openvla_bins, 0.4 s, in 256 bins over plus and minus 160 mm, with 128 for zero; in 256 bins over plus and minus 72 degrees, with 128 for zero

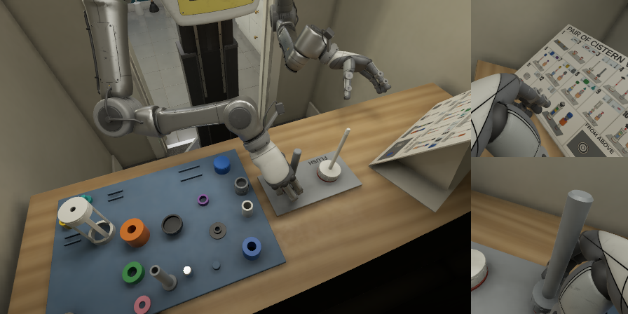R 144 68 652, 40 45 79, 33 74 -59, 43, tips 14 21 134, 25 80 136, 7 81 135, -11 43 71. L 391 -198 727, 25 95 -17, -96 23 -13, 104, tips 9 10 133, 25 -112 135, 6 -113 135, -11 -113 131. Base. Camera 600, -3 -61 -79

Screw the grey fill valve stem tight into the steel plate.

129 129 128 125 82 70 107 128 128 128 128 128 128 128 128 128 128 128 128 128 128 128 128 128 128 255 128 128 128 128 128 128 128 128 128 128 128 128 128 128 128
